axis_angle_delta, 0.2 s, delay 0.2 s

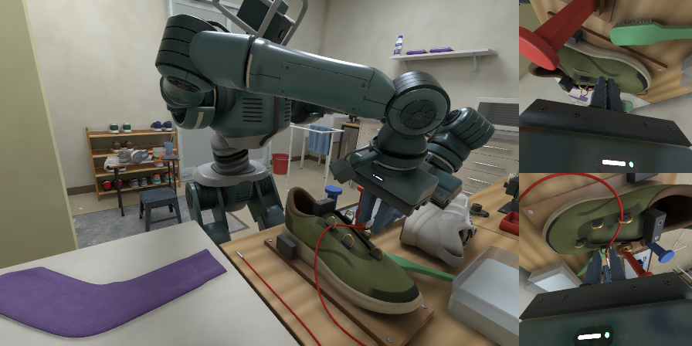R 529 -74 928, -23 26 -94, -97 1 24, 16. L 527 -26 918, -21 -58 -79, 97 -1 -25, 5. Base. Camera 722 -453 1129, -77 55 -31, 57 82 5

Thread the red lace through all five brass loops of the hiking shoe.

right position: 0.2 2.2 0.4; rotation: 0.97 -0.03 -0.25 9.7
left position: 0.4 1.2 1.8; rotation: 0.97 0.00 -0.23 9.9; gripper: 0.0
base: 0.0 0.0 0.0
